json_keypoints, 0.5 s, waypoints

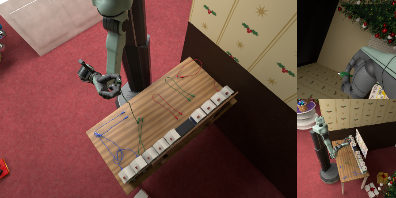R 467 140 758, -18 91 37, 98 20 -1, 1, tips 21 41 129, 24 67 131, 8 54 75, -13 52 67. Base. Camera 805 356 1485, -37 -11 -92, -19 98 -4
{"arm": {"points": [488.3, 30.1, 713.6, 456.7, 137.5, 758.1, 477.0, 141.6, 757.9], "thumb": [21.1, 41.0, 128.6], "index": [24.4, 67.5, 131.5], "middle": [8.2, 54.3, 75.4], "ring": [-13.5, 52.1, 67.4]}, "base": [0.0, 0.0, 0.000]}

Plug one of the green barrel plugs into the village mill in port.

{"arm": {"points": [488.3, 30.1, 713.7, 457.0, 137.6, 758.1, 476.6, 141.5, 758.0], "thumb": [24.3, 58.2, 119.5], "index": [28.4, 49.9, 120.0], "middle": [8.3, 53.5, 76.0], "ring": [-13.4, 52.1, 67.4]}, "base": [0.1, 0.0, 0.000]}
